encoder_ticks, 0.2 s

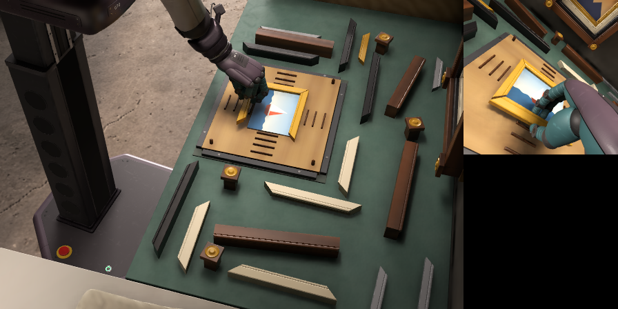R joints 32 72 33 130 10 -54 -46, 422 53 50, 5 1 -100, 99 12 5, 13, tips 15 32 124, 24 59 125, 6 60 125, -10 43 56, -22 42 51. Torso joints 852. Base. Camera 783 -933 1043, -25 61 -75, 92 38 0
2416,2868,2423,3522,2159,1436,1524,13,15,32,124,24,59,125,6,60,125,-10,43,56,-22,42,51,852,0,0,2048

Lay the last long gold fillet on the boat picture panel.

2414,2885,2417,3512,2148,1433,1526,0,18,52,118,22,48,121,6,51,121,-10,44,55,-22,42,51,852,0,0,2048
